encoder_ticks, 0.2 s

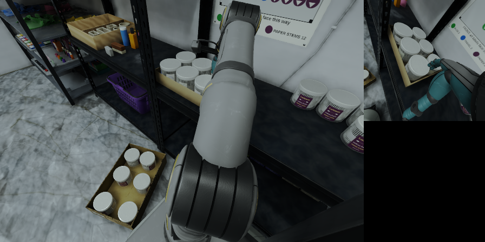R joints 44 -16 -18 96 2 69 -1, 230 -303 686, 5 15 -99, 50 -86 -11, 81, tips 13 -24 96, 17 102 96, 4 103 97. Torso joints 15. Base. Head -48 47. Camera -7 99 988, 46 -51 -73, -74 -67 0
2551,1862,1839,3141,2073,2832,2034,81,13,-24,96,17,102,96,4,103,97,15,0,0,2048,1507,2579

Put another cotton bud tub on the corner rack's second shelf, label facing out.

2488,1867,1916,3214,2083,2762,2045,81,12,-24,95,17,102,96,4,102,98,15,0,0,2048,1506,2579
